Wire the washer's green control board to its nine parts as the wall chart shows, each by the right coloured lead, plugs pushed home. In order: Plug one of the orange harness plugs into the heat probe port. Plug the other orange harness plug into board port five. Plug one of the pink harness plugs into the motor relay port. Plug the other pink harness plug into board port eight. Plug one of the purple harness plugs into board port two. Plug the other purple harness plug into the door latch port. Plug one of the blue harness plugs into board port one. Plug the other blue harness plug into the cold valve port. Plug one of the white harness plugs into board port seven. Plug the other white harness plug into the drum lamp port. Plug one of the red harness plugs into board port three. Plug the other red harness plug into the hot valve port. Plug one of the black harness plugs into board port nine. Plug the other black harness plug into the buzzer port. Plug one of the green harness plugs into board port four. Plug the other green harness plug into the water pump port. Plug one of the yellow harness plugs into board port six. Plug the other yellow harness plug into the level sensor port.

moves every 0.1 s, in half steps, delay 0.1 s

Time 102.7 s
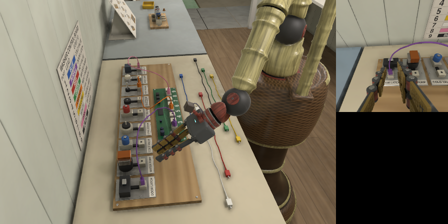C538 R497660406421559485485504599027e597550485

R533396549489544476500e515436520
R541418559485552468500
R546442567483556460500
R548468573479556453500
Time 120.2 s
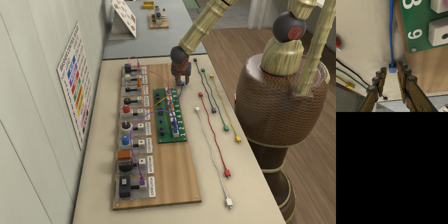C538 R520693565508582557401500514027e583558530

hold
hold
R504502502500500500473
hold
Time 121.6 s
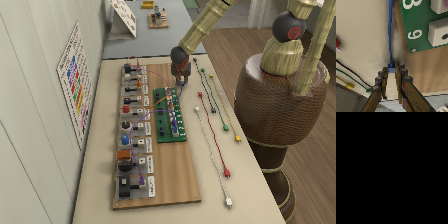C538 R520693565508582557401499514016e583558530

R502466496496502500500
R494436486490504502500
R493414474484504500500
R487398460476504501500
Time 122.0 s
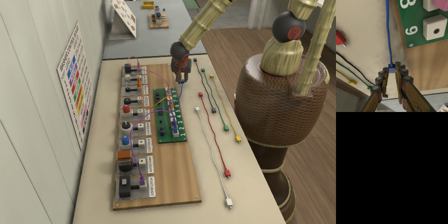C538 R519687563508584554401500515016e587554530

R483396450470506501500
R477398441464506501500
R474404435460506501500
R472410429458504505500
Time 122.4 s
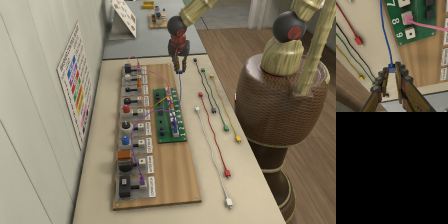C538 R516666553508593536402501518016e595541531

R474414425456504505500
R474422421454502507500
R470428417454502509500
R466438413452502511500
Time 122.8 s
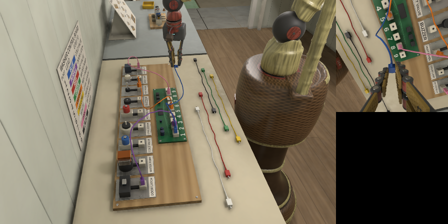C538 R510649537504600506402503520016e600533532

R464446407452502513500
R464456403452504515500
R465462401452506515500
R465474399454506517500
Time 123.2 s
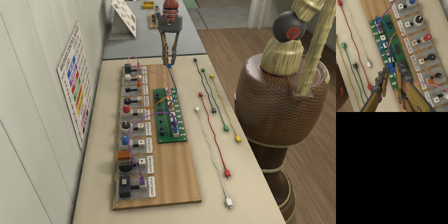C538 R502638517496596473402501521016e602530533

R463484397456508517500
R461496393458512517500
R463506393460514515500
R465522395464516515500
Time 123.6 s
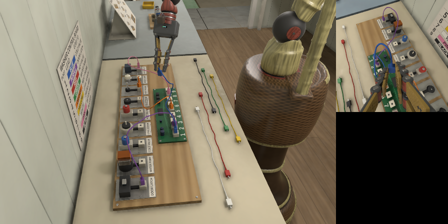C538 R495635497485585449403498525016e600533532

R467534397468520513500
R470552403472522511500e467538479
R474566411476522509500e455536475
R478584421482520508500
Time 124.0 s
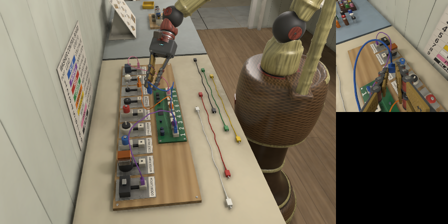C538 R487641475471568433407498537016e595540529

R480594433486520504500
R485596450490516502500
R489592466494512502500
R490580482496510502500
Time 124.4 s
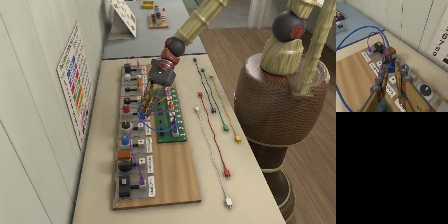C538 R481662457459559430414500551016e586552523

R492564490
R494544498
R498528500
R500512502
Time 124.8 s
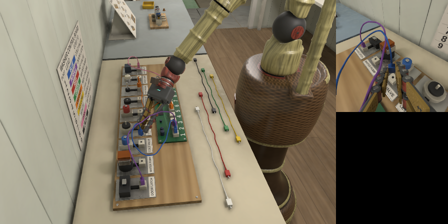C538 R478676454456557431416501554016e580562520

Re444458483
Re446456483
Re446456483
hold
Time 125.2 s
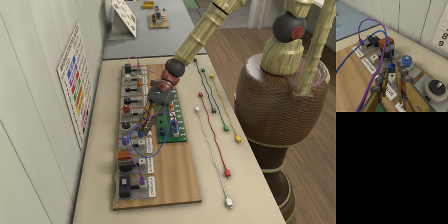C538 R478678454456557431416501554016e579563520

hold
hold
hold
R504500500
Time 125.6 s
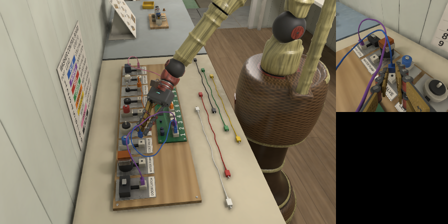C538 R478678454456557431416501554016e579563520

R504506500
R502508500502502500500
R502508500
R504508500500500500500
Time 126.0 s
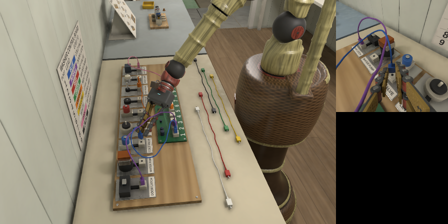C538 R478680454455558431416500555016e579564520

R504508502
R502506502
R502506502
R504506502
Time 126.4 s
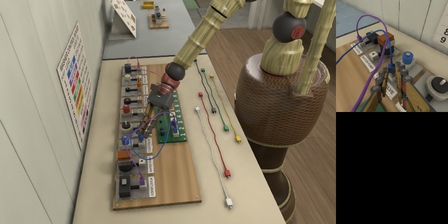C538 R478682454456558431416501555016e578565519

R504508502
R504512502
R506514502
R506516502
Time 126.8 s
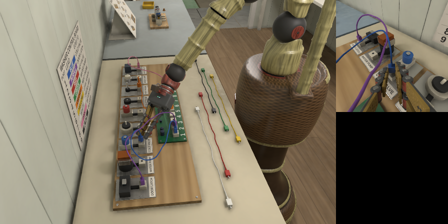C538 R478683454455557431416500555016e577566519

R506518500
R506520500
hold
Re444460483
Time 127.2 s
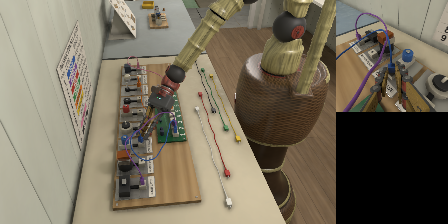C538 R478685454455556431416500555016e576567519

R506506502
R504502502
R504498500
R504496500
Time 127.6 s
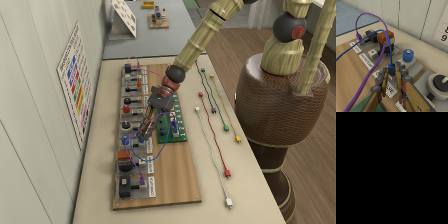C538 R478685454455557431416500555016e576567519

hold
hold
R504496502500500500511
hold
hold
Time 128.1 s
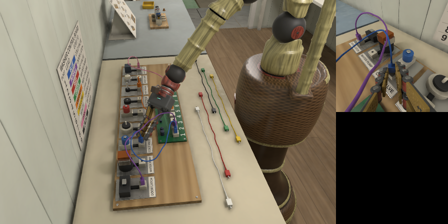C538 R478685454455557431416500555016e576566519

hold
hold
hold
hold
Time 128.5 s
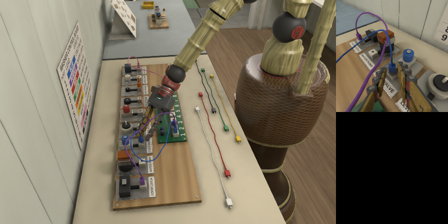C538 R478685454455558431416500555027e576566519

hold
R508486510
R515470520500498500500
R523442533500496500500
R527416539500494500500
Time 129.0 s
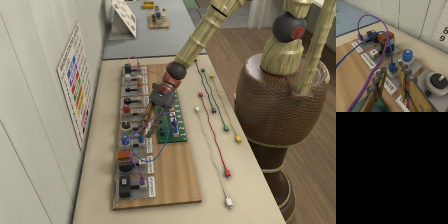C538 R480682455456558431416500554027e578564520

R527392537500490500500
R527380535502486498500
R527376533504480496500
R529378533506476494500
